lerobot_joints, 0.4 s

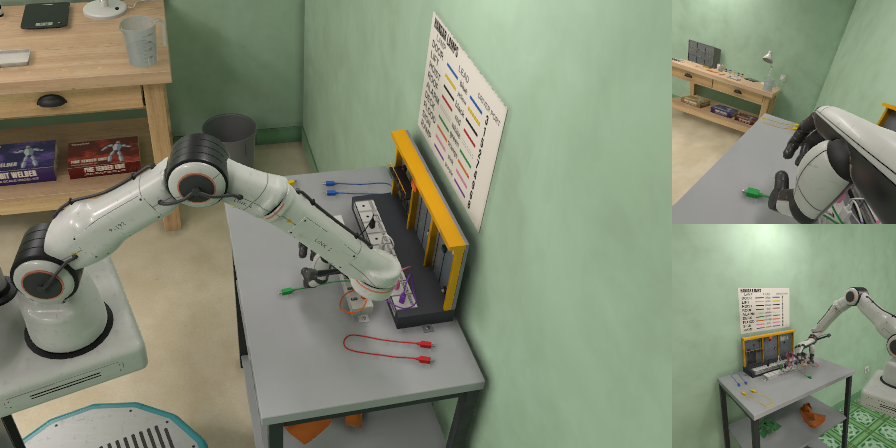R joints 23 48 86 -93 -105 97, 578 -4 884, -25 44 -86, 29 88 37, 11, tips 24 44 154, 25 90 156, 9 62 105, -14 57 94, -31 56 85. Torso joints 510. Base. Camera 66 -1074 2033, 37 66 -65, 89 -45 4
{"j1.pos": 22.9, "j2.pos": 47.8, "j3.pos": 86.0, "j4.pos": -93.2, "j5.pos": -105.3, "j6.pos": 97.4, "grip.pos": 8, "thumb_x.pos": 24.1, "thumb_y.pos": 43.7, "thumb_z.pos": 154.2, "index_x.pos": 24.6, "index_y.pos": 90.2, "index_z.pos": 156.5, "middle_x.pos": 9.1, "middle_y.pos": 61.5, "middle_z.pos": 104.9, "ring_x.pos": -14.3, "ring_y.pos": 57.2, "ring_z.pos": 94.3, "little_x.pos": -30.6, "little_y.pos": 55.8, "little_z.pos": 84.8, "t1.pos": 510.1, "forward.pos": 0.0, "left.pos": 0.0, "turn_left.pos": 0.0}

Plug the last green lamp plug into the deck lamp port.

{"j1.pos": 17.4, "j2.pos": 50.9, "j3.pos": 78.7, "j4.pos": -105.1, "j5.pos": -105.2, "j6.pos": 106.6, "grip.pos": 8, "thumb_x.pos": 24.1, "thumb_y.pos": 43.8, "thumb_z.pos": 154.2, "index_x.pos": 24.4, "index_y.pos": 89.7, "index_z.pos": 156.4, "middle_x.pos": 9.1, "middle_y.pos": 61.7, "middle_z.pos": 105.2, "ring_x.pos": -14.3, "ring_y.pos": 57.3, "ring_z.pos": 94.2, "little_x.pos": -29.9, "little_y.pos": 55.8, "little_z.pos": 84.2, "t1.pos": 510.1, "forward.pos": -0.1, "left.pos": 0.1, "turn_left.pos": 0.0}
